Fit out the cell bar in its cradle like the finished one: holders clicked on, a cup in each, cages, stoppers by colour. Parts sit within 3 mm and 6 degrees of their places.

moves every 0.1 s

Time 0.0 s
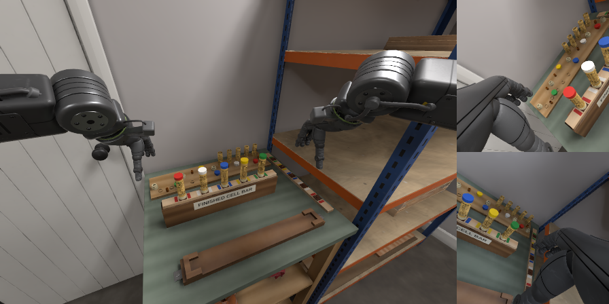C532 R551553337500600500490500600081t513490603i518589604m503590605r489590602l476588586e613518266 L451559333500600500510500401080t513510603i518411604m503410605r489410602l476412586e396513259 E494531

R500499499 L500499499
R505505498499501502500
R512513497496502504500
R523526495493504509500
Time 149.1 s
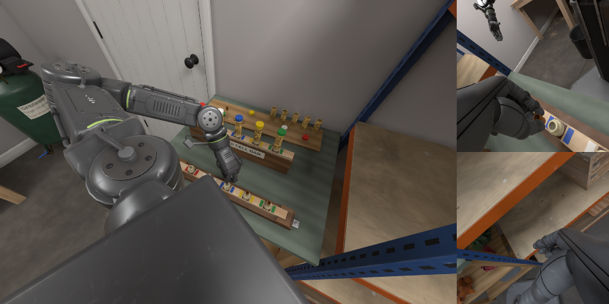C553 R594618195437548561574562528081t513490603i518589604m503590605r489590602l476588586e547566116 L501620316500600500440499580004t512469605i520453606m505453605r492464549l482465544e421549330 E553553

L499506499
hold
hold
hold
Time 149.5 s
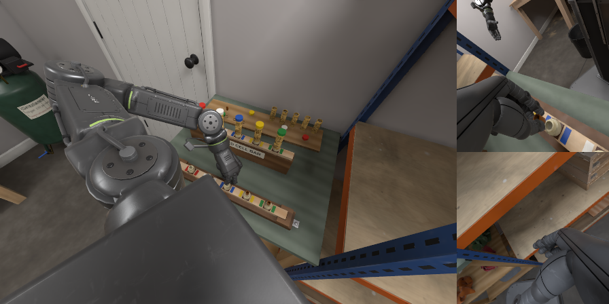C553 R594618195437548561574561528081t513490603i518589604m503590605r489590602l476588586e547566116 L501622316500600501440499580004t512469605i520453606m505453605r492464549l482465544e422549330 E553553

L500506501
L500512502499500500500
L500514502
L501511501
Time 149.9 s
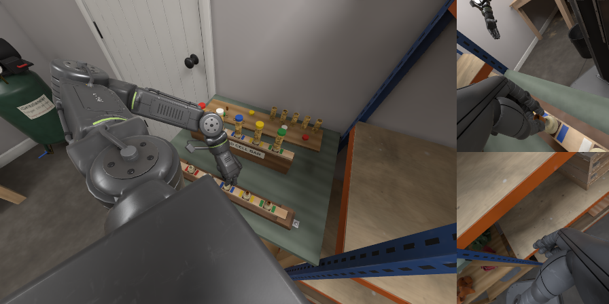C553 R594618195437548561574561528081t513490603i518589604m503590605r489590602l476588586e547566116 L501626316500600500440500580004t512469605i520453606m505453605r492464549l482465544e423549332 E553553

L500508500
L500506500
hold
hold
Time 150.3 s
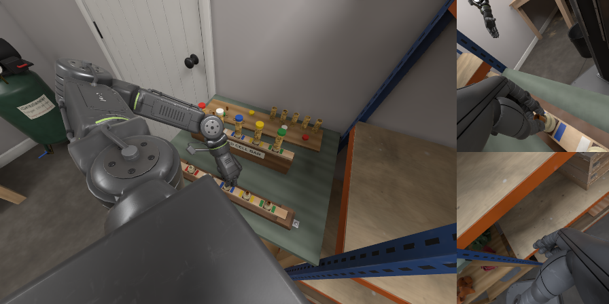C553 R594618195437548561574561528081t513490603i518589604m503590605r489590602l476588586e547566116 L501627316500600500440500580004t512469605i520453606m505453605r492464549l482465544e425549333 E553553

hold
L500501500
L500502500t501493498i499505498m500503498
Lt500498500i500502500m500501500
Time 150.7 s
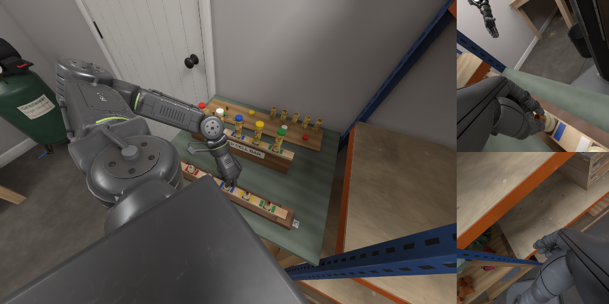C553 R594618195437548561574561528081t513490603i518589604m503590605r489590602l476588586e547566116 L501628316500600500440500580004t512469605i521453606m505453605r492464549l482465544e425550333 E553553

Lt500501500i500499500m500499500
Lt500501500i500499500m500498500
Lt500502500i499498500m500498500
Lt500502500i499497500m500497500
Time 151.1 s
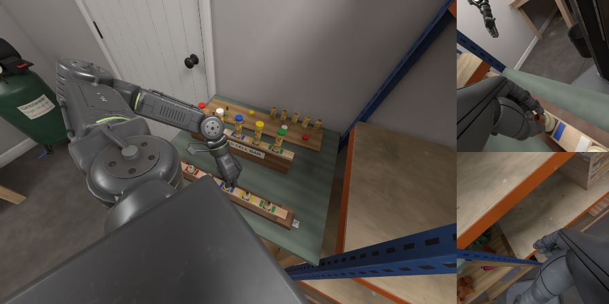C553 R594618195437548561574561528081t513490603i518589604m503590605r489590602l476588586e547566116 L501628316500600500440500580008t512472605i521451607m505451605r492464549l482465544e425550333 E553553

Lt501505499i499493499m500494500r500500501l500500501
Lt501504499i500494499m500495500r500500502
Lt501502499i500497499m500498500r500499503l501502503
Lr500501504
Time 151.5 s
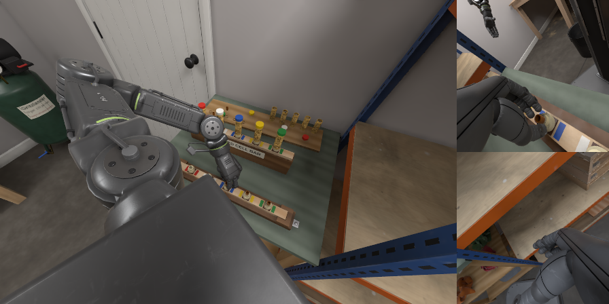C553 R594618195437548561574561528081t513490603i518589604m503590605r489590602l476588586e547566116 L501628316500600500440500580017t513475604i520445606m505446605r492464551l482467546e425550333 E553553

L499499499t500502500i500499500m501498500r500502503l500501503
L499490500500499500500r500501503l500501502
L499478501500497500500r500501502
L500460505500490500500l500500502
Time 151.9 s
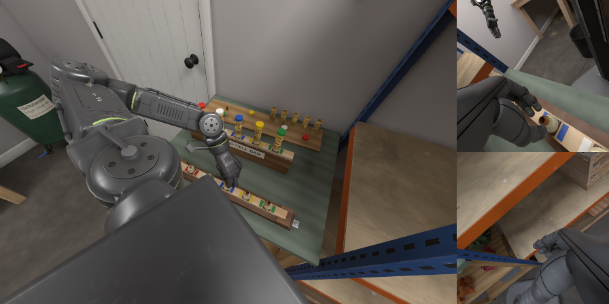C553 R594618195437548561574562528081t513490603i518589604m503590605r489590602l476588586e547566116 L501624316500600500439500579020t513477604i520444606m506444605r492466555l482468549e423549331 E553553

L500447512500484500500
L500440522500479500500r500500501e473499472
L499441531500477500500e479502476
L499445541500476500500e487503484
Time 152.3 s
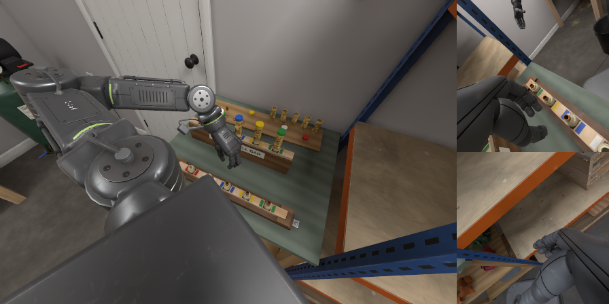C553 R594618195437548561574561528081t513490603i518589604m503590605r489590602l476588586e547566116 L501604324500600500422500562020t513477604i520444606m506444605r492466556l482467550e415549323 E553553

L500451549500476500500e495503493
L500457555500476500500
L500463560500476500500
L500470563500476500500
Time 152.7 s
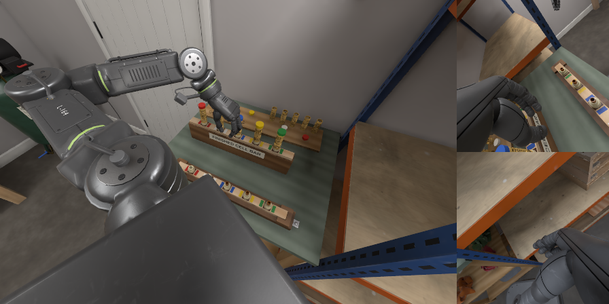C553 R594618195437548561574561528081t513490603i518589604m503590605r489590602l476588586e547566116 L501590343500600500408500538020t513477604i520444606m506444605r492466556l482467550e414549322 E553553

L500476566500476500500
L501482568500476500500
L500488570501476500500
L500495570501476500500
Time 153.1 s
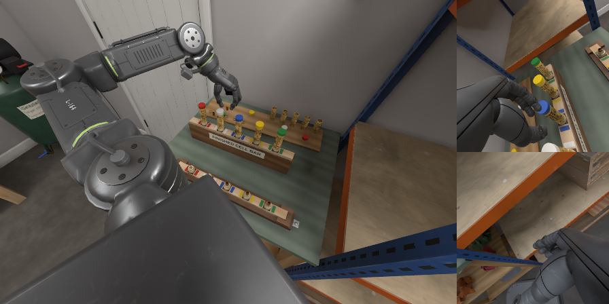C553 R594618195437548561574561528081t513490603i518589604m503590605r489590602l476588586e547566116 L501584366500600499401500511020t513477604i520444606m506444605r492466556l482467550e419548327 E553553

L500503570501476500500
L500512568501476500500
L500520567501476501500
L500528564502476501500
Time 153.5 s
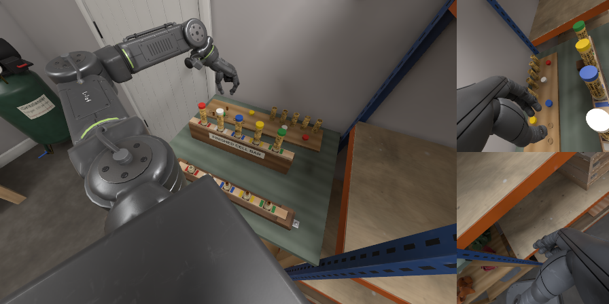C553 R594618195437548561574561528081t513490603i518589604m503590605r489590602l476588586e547566116 L501588389500600498401500483020t513477604i520444606m506444605r492466556l482467550e426547334 E553553

L500533562502476501500
L500538560502476500500
L500541558501476500500
L500545555501476500500
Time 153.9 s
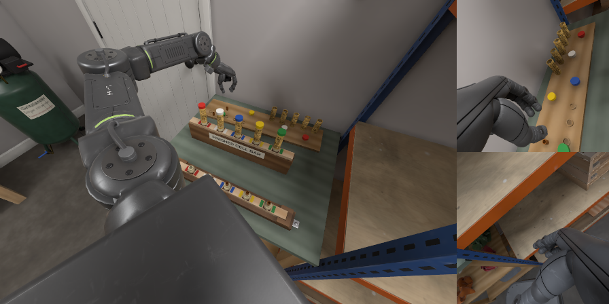C553 R594618195437548561574561528081t513490603i518589604m503590605r489590602l476588586e547566116 L501601409500600498410500457020t513477604i520444606m506444605r492466556l482467550e436548341 E553553

L499548551502476501500
L499550545502476501500e540512518
L499551538502478501500
L499544527502482501500
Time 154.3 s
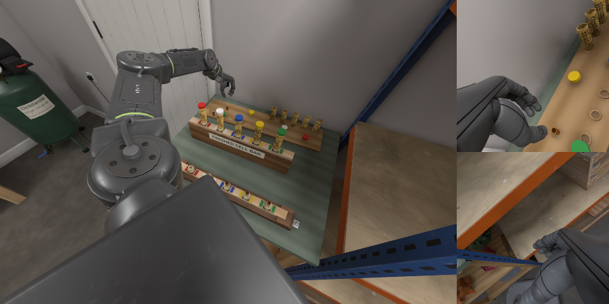C553 R594618195437548561574562528081t513490603i518589604m503590605r489590602l476588586e546566116 L501617424500600498424499435020t513477604i520444606m506444605r492466556l482467550e449551347 E553553

L499536516502486501500
L499522507
L499511502501496500500
hold
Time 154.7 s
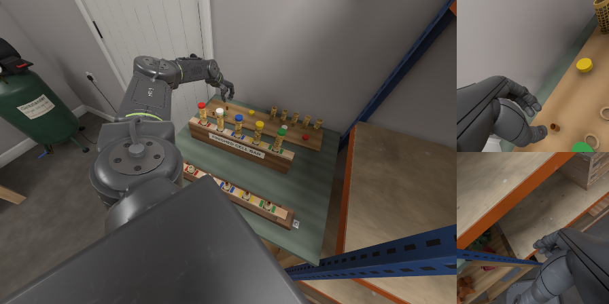C553 R594618195437548561574562528081t513490603i518589604m503590605r489590602l476588586e546566116 L500625427500600499431499428020t513477604i520444606m506444605r492466556l482467550e455555348 E553553

L500500500
hold
hold
L499510498
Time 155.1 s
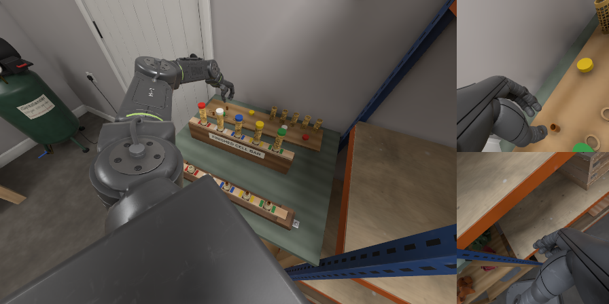C553 R594618195437548561574562528081t513490603i518589604m503590605r489590602l476588586e546566116 L500625427500600500431499428020t513477604i520444606m506444605r492466556l482467550e456556348 E553553

L499520497
L499527497
L499525498
L499519498
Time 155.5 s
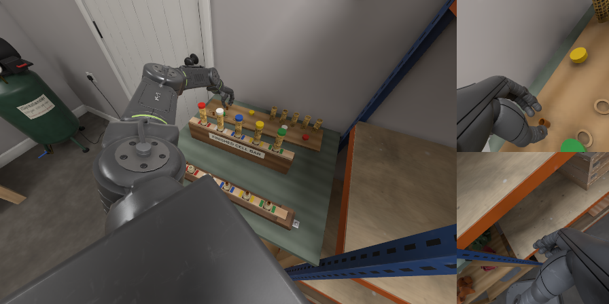C553 R594618195437548561574562528081t513490603i518589604m503590605r489590602l476588586e546566116 L501634427500600499431499428020t513477604i520444606m506444605r492466556l482467550e459560348 E553553

L499512498
L499506499
hold
hold
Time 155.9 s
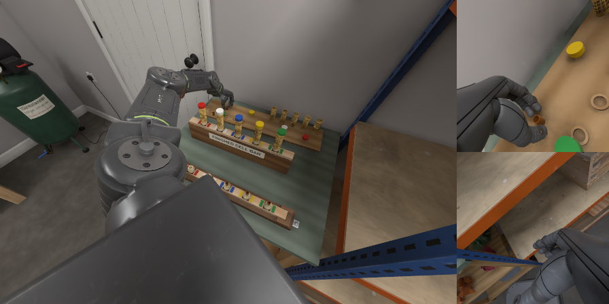C553 R594618195437548561574562528081t513490603i518589604m503590605r489590602l476588586e546566116 L500636427500600500431500428020t513477604i520444606m506444605r492466556l482467550e460562348 E553553

Lt500498500i500505500m500503500
Lt500495500i500507500m500505500
Lm500505500
Lt500496500i500507499m500505500
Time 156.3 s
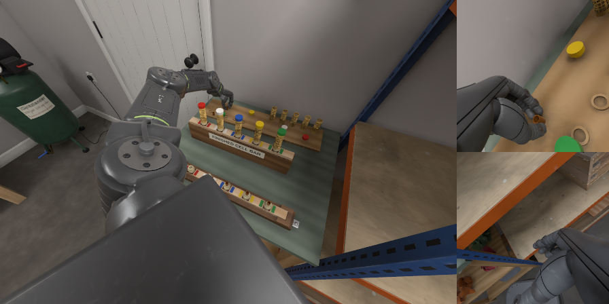C553 R594618195437548561574562528081t513490603i518589604m503590605r489590602l476588586e546566116 L500636427500600500431499428011t513473604i520451606m506448605r492466556l482467550e460562348 E553553

Lt500496500i500507499m500505500
Lt500496500i500506500m500505500
Lt500501500i500505500m500506500
Lt500496499i499501499m499502499r500500499
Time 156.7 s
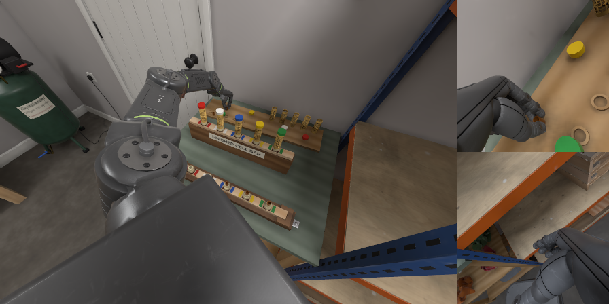C553 R594618195437548561574562528081t513490603i518589604m503590605r489590602l476588586e546566116 L500636427500600500431500428006t513473605i521456606m506453606r492466556l482467550e460562348 E553553

L500497499t501492497i499502498m499503498r500500497l501500498
L499489498500501500500i499500498m499501498
L499478497501503500500t501489497i500502499m500505498
L498464490501508499500t501493499i500502499m500505499r500500498l500500498
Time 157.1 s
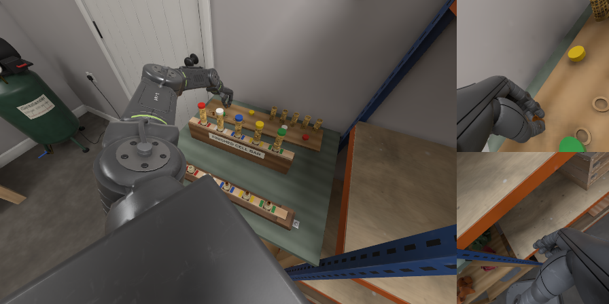C553 R594618195437548561574562528081t513490603i518589604m503590605r489590602l476588586e546566115 L500632426499600500430500429003t513470604i520456606m505451606r492466553l482467548e458560348 E553553

L497452482501513499500t500494499r500500498
L495445473500517499500m500506498
L494444466500518500500t500493498i499503499m500506497r500499498l500499499
L493446460499518500500t500492498l500499499
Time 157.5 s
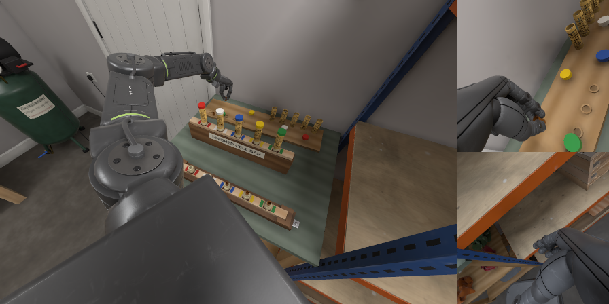C553 R594618195437548561574562528081t513490603i518589604m503590605r489590602l476588586e546566116 L499615418500600501418501443003t513470605i521457606m506452606r492466551l482467546e445552345 E553553

L493448457499518500500i499503499l500499498
L493451453499519500500r500499499
L492454451499519500500
L492457448499519500500
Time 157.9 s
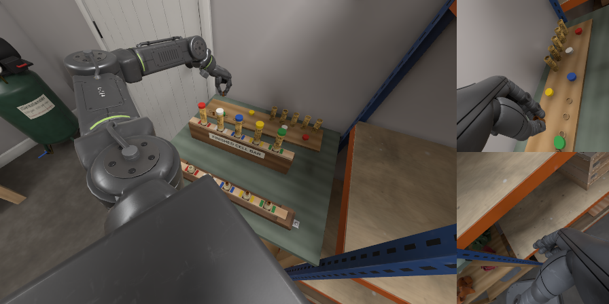C553 R594618195437548561574562528081t513490603i518589604m503590605r489590602l476588586e547566116 L497598402500600501408500462003t513470605i521457606m506452606r492465550l482466545e431547338 E553553

Re500499500 L491459447499519500500e470498477
L491463444499519500500e472501476
L491466442499519500500
L491472440499519500500
